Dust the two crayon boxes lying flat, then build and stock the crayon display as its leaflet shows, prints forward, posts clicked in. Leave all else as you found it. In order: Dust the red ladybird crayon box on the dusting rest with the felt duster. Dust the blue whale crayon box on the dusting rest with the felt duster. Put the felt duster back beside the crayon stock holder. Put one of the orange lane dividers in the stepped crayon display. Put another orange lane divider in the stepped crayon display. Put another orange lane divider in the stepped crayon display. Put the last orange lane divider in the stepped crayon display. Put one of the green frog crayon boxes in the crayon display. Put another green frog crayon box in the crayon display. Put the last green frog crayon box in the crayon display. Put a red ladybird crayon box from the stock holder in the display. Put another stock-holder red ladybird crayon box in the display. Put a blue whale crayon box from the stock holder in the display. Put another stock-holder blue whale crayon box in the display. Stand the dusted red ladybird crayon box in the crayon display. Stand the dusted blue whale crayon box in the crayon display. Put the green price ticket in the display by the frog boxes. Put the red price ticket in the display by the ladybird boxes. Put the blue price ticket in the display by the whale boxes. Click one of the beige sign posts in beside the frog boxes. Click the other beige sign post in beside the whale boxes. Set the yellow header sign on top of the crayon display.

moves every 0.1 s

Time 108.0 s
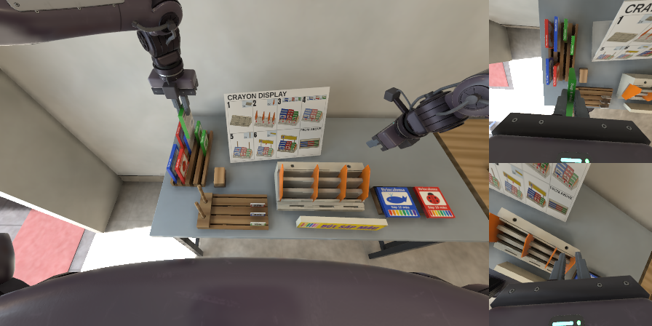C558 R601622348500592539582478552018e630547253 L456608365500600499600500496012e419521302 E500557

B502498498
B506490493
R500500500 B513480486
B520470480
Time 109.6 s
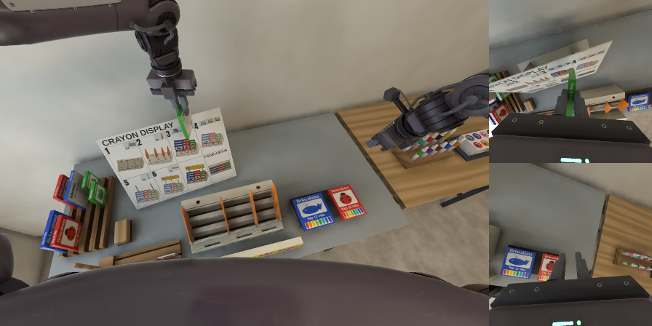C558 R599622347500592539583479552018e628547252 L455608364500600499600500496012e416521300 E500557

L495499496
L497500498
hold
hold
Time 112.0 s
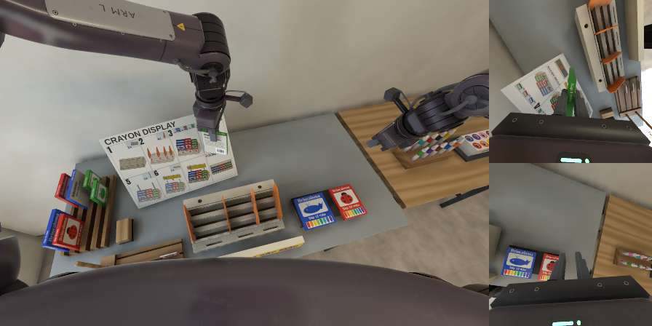C558 R601622348500592539582478552018e630547254 L480617348494600502474500403012e431514303 E500557

L515505489500533501500e509502503
L515505489500533500500
L514505488500533500500
L514505488501533500500
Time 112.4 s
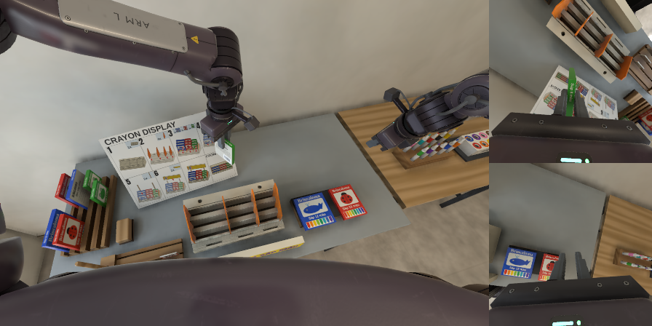C558 R601622348500592539582478552018e630547254 L487620343495600505430500429012e434514303 E500557

L515505488501533500500
L515505488501533500500e514494498
L515505488501533500500
L516504489502533500500
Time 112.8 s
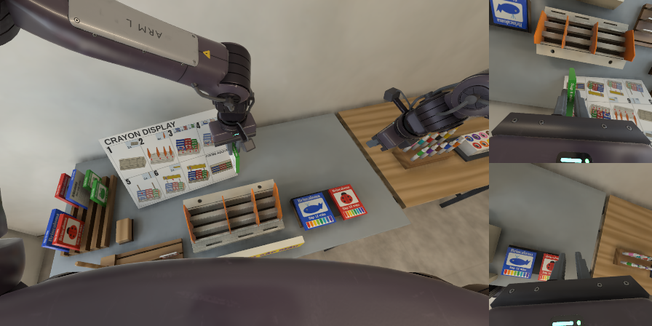C558 R601622348500592539582478552018e630547254 L494622339497600508406500467012e439511302 E500557

L516505488501533500500
L515505488501533500500
L515505488501533500500
L515505488501534500500e508503502
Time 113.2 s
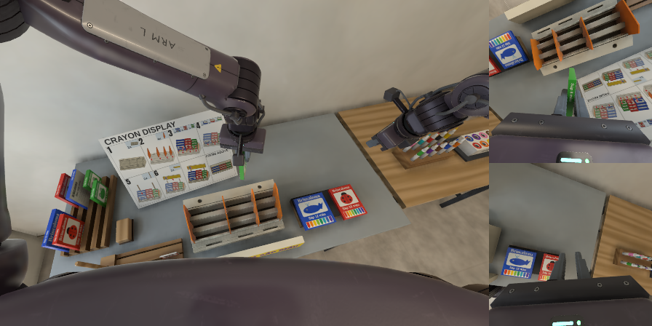C558 R601622348500592539582478552018e630547254 L501624334502599510402500517012e444510301 E500557

L516505487501534499500e506505503
L516505488501533499500e509502501
L515505488501533499500e512499499
L516504487501533499500
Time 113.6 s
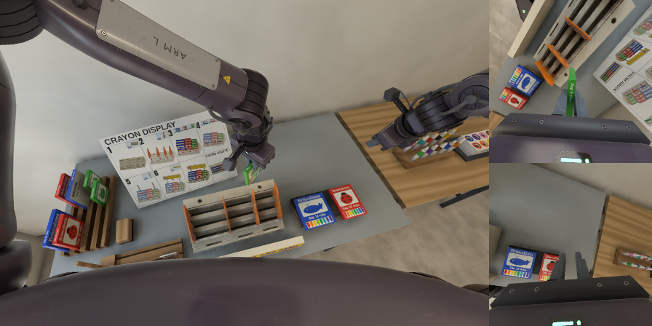C558 R601622348500592539582478552018e630547254 L508627329508599509423500564012e448510301 E500557

L516504487500533499500
L515505487500532499500
L513506488501529499500
L509509491501522499500e506510505
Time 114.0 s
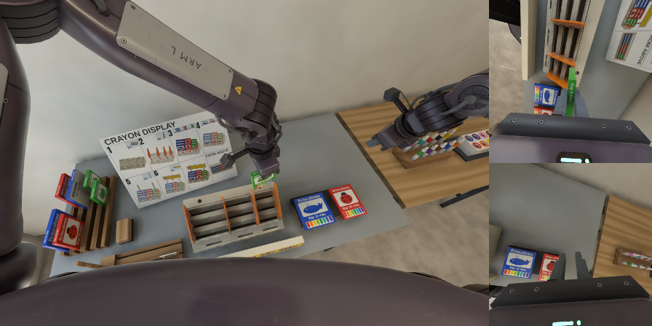C558 R601622348500592539583478552018e630547254 L515630324512599505463500593012e453510301 E500557

L506511494500514499500e504514508
L502507497500507500500e504509505
L499502499500502500500e503504501
Le501502500
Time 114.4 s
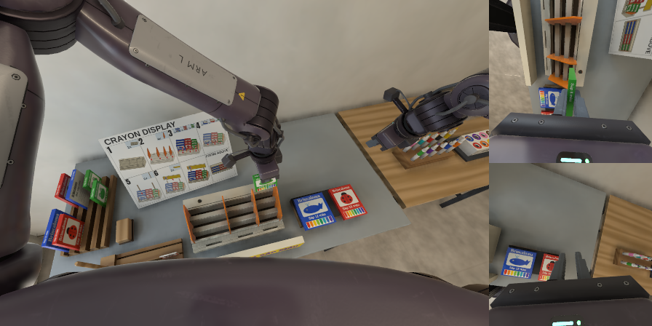C558 R601622348500592539582478552018e630547254 L517633323513599503476500597012e454513302 E500557

hold
hold
hold
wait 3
L499499498
